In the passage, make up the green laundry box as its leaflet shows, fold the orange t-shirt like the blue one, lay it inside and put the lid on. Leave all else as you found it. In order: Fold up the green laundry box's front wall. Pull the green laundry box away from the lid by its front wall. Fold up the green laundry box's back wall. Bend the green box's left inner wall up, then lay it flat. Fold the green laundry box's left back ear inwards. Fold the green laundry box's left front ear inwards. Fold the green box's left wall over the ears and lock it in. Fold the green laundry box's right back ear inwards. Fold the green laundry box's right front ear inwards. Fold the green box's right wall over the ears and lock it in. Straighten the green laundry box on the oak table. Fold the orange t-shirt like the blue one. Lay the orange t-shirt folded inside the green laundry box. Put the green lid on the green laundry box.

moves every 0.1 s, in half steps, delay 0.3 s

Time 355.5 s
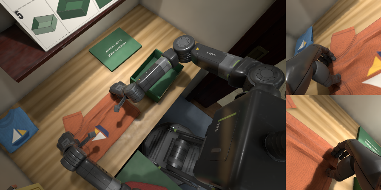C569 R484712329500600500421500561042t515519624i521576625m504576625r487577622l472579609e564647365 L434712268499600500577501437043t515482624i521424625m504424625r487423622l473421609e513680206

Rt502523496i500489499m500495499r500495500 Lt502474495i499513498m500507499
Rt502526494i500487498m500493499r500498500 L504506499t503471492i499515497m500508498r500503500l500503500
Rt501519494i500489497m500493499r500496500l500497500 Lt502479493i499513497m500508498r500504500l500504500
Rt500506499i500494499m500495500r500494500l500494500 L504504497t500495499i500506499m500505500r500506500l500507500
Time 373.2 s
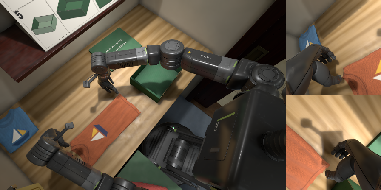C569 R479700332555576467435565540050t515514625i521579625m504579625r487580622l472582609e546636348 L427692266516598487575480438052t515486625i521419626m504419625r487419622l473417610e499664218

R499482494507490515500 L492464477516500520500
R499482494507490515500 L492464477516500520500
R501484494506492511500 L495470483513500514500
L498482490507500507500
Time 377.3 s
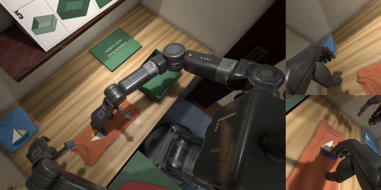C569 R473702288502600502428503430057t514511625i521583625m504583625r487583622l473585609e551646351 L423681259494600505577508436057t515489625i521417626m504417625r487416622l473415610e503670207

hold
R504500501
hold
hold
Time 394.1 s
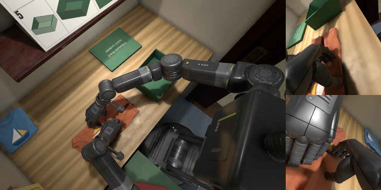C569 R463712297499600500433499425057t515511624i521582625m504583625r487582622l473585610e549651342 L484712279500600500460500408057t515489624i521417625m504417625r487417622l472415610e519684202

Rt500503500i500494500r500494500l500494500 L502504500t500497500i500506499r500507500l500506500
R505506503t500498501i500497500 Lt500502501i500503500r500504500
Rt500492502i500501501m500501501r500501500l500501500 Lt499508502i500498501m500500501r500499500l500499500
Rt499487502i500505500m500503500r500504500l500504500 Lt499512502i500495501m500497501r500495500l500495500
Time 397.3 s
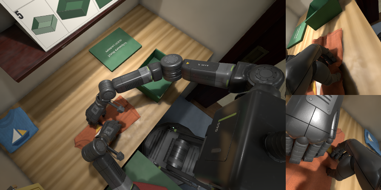C569 R463712296499600500434499425034t515523624i521571625m504571625r487570622l472572610e549651342 L484712279500600501460501408033t515477625i521430625m504430625r487430622l472428610e519684202

R504502501t502515494i499489497r500497500l500496500 Lt501493498i499506499
R504504501t501510497i499492498m500497500r500497500 Lt501496499i499505499m500503500r500504499l500503500
Rt500505499i500493499m500498500r500496500l500496500 Lt500500501i500503500m500502501l500503500
R502506502t500501501i500495500m500498501r500496500l500497500 L502506500t500502501i500502500r500503500
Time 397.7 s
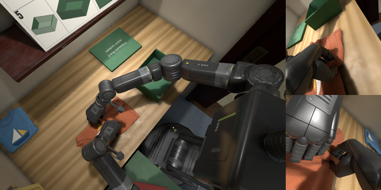C569 R463712297499600500433499425004t516543619i521561623m504563623r487565622l472567610e549651342 L484712279500600501460501408005t516457620i521438623m504436623r487435622l472434610e520684202

Rt500498501i500497500m500499501 Lt500504502i500501501m500500501l500502500
Rt500498501i500498500r500499500 L502506498
Rt499495501i500501500m500501500r500502500l500502500 Lt500505502i500498501r500499500l500498500
Rt499493502i501501501m500500501r500503500 Lm500499501r500500499l500499500
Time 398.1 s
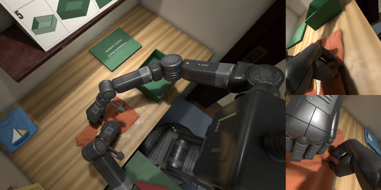C569 R463712296499600500433499425005t516542621i520560624m504562624r487560622l472562610e549651342 L484712279500600501460501408006t516460621i521439624m504437624r487439622l472437610e520684202

Rt499493502i501502501r500503500l500503500 Lt500498500i500501500m500500501r500502500l500502500
Ri500503501m500502501r500499500l500499500 Lt501488496i500506498m500503499
R505506503t501509498i500496499m500499500r500496500l501496500 L502506498t502478491i500512496m500506498r500503500
Rt502522492i499489496m500495498 Lt503477490i499513496m500507498l500501500
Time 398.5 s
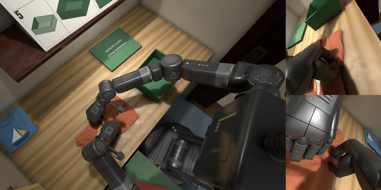C569 R463712296499600500433499425010t515536623i521560625m504562624r487561622l472563610e549651342 L485712279500600501460501408012t515465623i521439625m504437624r487439622l472437610e520684202

Rt503527487i499486494m500493497 Lt502480491i499511496m500505499
R502504502t505532482i499481492m501490496r500498500l500498499 Lt504470483i499517493m501508497l500501500
R502504502t505531482 Lt505469483i499518493m501509497r501503500l500502500
R502506502t505534480i500479491m501490496 Lt506465479i499521491m501510496
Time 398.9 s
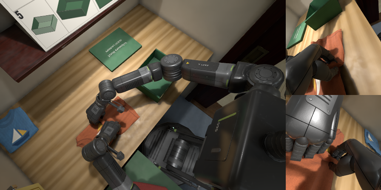C569 R463712296499600500434499425004t516541622i520559624m504560624r487558622l473560610e549651342 L485712279500600501460501408004t515459622i521442624m504440624r487441622l472440610e520684202

R502506502t506535479i500478491m500490496r500499500l500499500 Lt506464478i499522490m500511496
Rt506535478i500477490m500489496 Lt506463477i500523490r500503499l500502500
Rt505536478r500498500l500499500 Lm500511496
Rt504536477i495477490m500487495l500498500 Lt505462476m501511495r500503499
Li501524489m501511495
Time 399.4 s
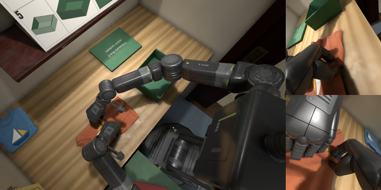C569 R463712297499600500433499425002t517542622i524559625m504560624r487556622l473558609e549651342 L485712279500600501460501408002t516459622i522442624m504441624r488443622l472442610e520684202

R502506502r500499499 Ll500501500
Rt506537477i499475489 Lr500502500
Rm502488495r500499500
hold
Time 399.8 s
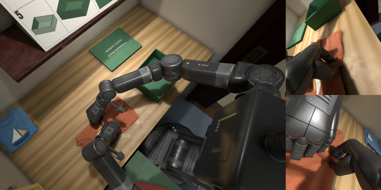C569 R463712296499600500434499425002t515542622i520559625m503559624r487554622l473556609e549651342 L485712279500600501460501408002t515458622i519441625m504442624r487444622l472444610e520684202

Rm502487495l500499500 Li500525489
hold
Rr500499500 Lm500512495r500502499
R503506504t506538476m500487494 Lr500503499
R503504504i500474488 Lt506461475m501512495l500501500
R503492504 L502492498
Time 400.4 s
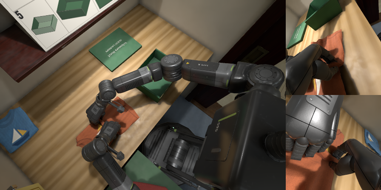C569 R463712296499600500434499425002t515542622i519559625m505559625r487554622l473555609e549651342 L484712279500600501460501408002t516459623i521442625m504442624r487444623l472444610e519684202

R501474504502500498500 L502474498
R500458502 L502458498i498525488
R502448500l500499500 L502450500m500512495
R504448501502500500500r500499500 L502450500
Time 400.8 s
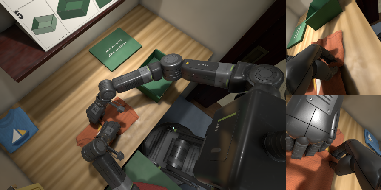C569 R463711297499600500434500425002t516542622i521559625m503558625r487553622l473555609e549651342 L484711279501600500460500408002t516459623i521442625m504442624r487445622l472445610e519684202

R502450502 L502450500
R502450502 L502450500t506460475
R503450504 L504450501502500500500m501512494l500501500
R505448505 L505448503506500497500i497526488r501502499
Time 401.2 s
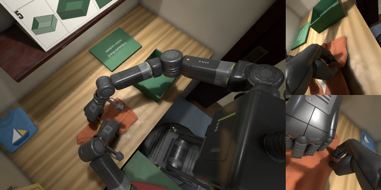C569 R463702297500600501434501425002t516542622i521559625m503558625r487553622l473554609e548647345 L484702278500600500460500408002t516459623i522442625m503442625r487446622l472445610e517682202

R505448505 L505448505506500497500
R505446505 L505448505506500497500
R505446503e496470511 L505448503506500497500m502513494r500503500e475480494
R505446503e496468511 L505446503506500497500e474478492
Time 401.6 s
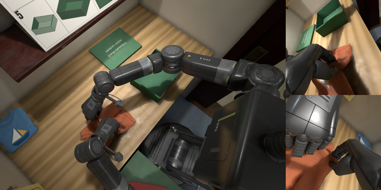C569 R463692297500600501434501425002t516542622i521559625m503558625r487553622l473554609e548643348 L485692279501600503460503408001t516458623i522442626m503442625r487446622l472446610e514680203

R507448503 L505448503506500497500e477480498
R507450507 L509450507506500497500e480482501
R510452512 L512452508506500497500e476478492
R512454512 L512454510508500499500e479480495
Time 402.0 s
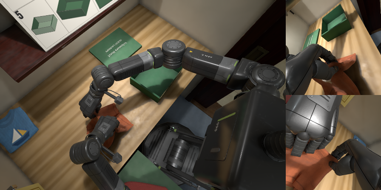C569 R463682298500600501434501425002t516542622i521559625m503558625r487553622l473554609e547638350 L485682280503600506460507408001t517458623i523442626m505442625r487447623l472446610e509676203

R514454512 L512454512508500497500e487486504
R514454512 L512454512508500497500
R512452512 L512454512508500497500
R512454512 L514456510508500497500
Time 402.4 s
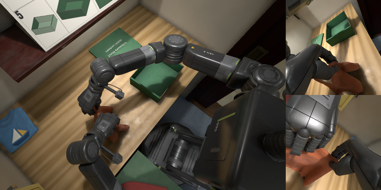C569 R465673300500600501434501425002t516542622i521559625m503558625r487553622l473554609e548634353 L487673281505599511460512409001t517458623i523442626m505442625r487447623l472446610e505672203

R512454512 L514454512506500497500
R517458517500500498500 L517456517506500497500
R524460522 L522462523506500499500
R529464528 L527464526506500499500
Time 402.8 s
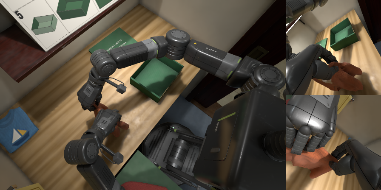C569 R467664302500600501434501425002t516542622i521559625m503558625r487553622l473554609e549630356 L489665284507598516461517410001t517458623i523442626m505442625r487447623l472446610e503670205

R529464528 L529466528
R527462528 L529464528504500497500
R527464526 L529466526506500497500
R519476519 L519476519
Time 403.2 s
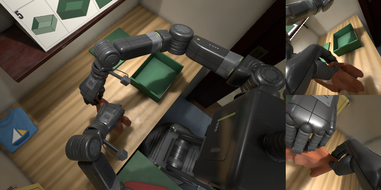C569 R471657306501600501434501425002t516542622i521559625m503558625r487553622l473554609e551627360 L493657288509598519461521410001t517458623i523442626m505442625r487447623l472446610e502669209

R512488508 L510488509
hold
L502498498
hold
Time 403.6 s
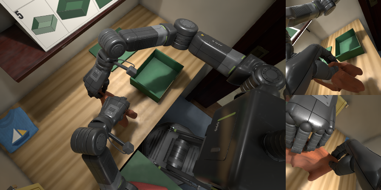C569 R475652311501600501434501425002t516542622i521559625m503558625r487553622l473554609e555624364 L497652293510597522461524411001t517458623i523441626m505442625r487447623l472446610e501667214

hold
R502498500
L502500498
hold
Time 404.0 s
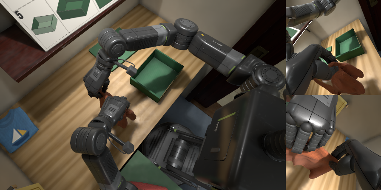C569 R475651311501600501434501425002t516542622i521559625m503558625r487553622l473554609e555624365 L497652293510597522461524411001t517458623i523441626m505442625r487447623l472446610e500667215

hold
hold
hold
hold
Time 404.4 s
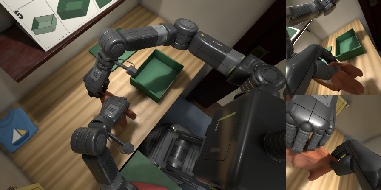C569 R475651311501600501434501425002t516542622i521559625m503558625r487553622l473554609e555624365 L497652293510597522461524411001t517458623i523441626m505442625r487447623l472446610e501667214

hold
hold
hold
hold
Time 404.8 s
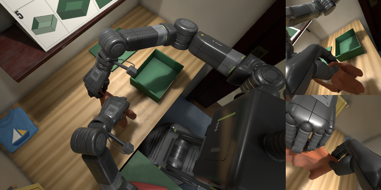C569 R475651311501600501434501425002t516542622i521559625m503558625r487553622l473554609e555624364 L497652293510597522461524411001t517458623i523441626m505442625r487447623l472446610e501667214

hold
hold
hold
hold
